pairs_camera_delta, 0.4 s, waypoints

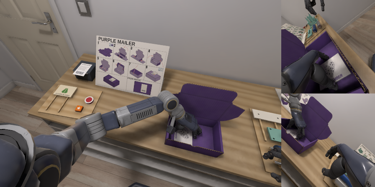R 447 247 470, 0 37 93, 1 -93 37, 39, tips 15 20 124, 24 74 126, 6 74 125, -10 41 67, -21 39 60. L 213 193 674, 0 64 77, -97 -18 15, 91, tips 15 7 125, 23 -99 127, 7 -98 125, -10 -42 56, -22 -42 50. Base. Head 16 50. Camera 657, 0 -64 -77

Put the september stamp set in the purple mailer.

R: position x=+0 y=+0 z=+0 grip=-1 thumb thumb_x=+0 thumb_y=+0 thumb_z=+0 index index_x=+0 index_y=+0 index_z=+0 middle middle_x=+0 middle_y=+0 middle_z=+0 ring ring_x=+0 ring_y=+0 ring_z=+0 little little_x=+0 little_y=+0 little_z=+0 | L: position x=+0 y=+1 z=+1 rotation rx=-0.1 ry=-0.4 rz=+0.3 thumb thumb_x=+0 thumb_y=+0 thumb_z=+0 index index_x=+0 index_y=+1 index_z=+0 middle middle_x=+0 middle_y=-1 middle_z=+0 ring ring_x=-1 ring_y=+0 ring_z=+1 little little_x=+1 little_y=+0 little_z=+0 | base forward=+0 left=+0 turn_left=+0.0
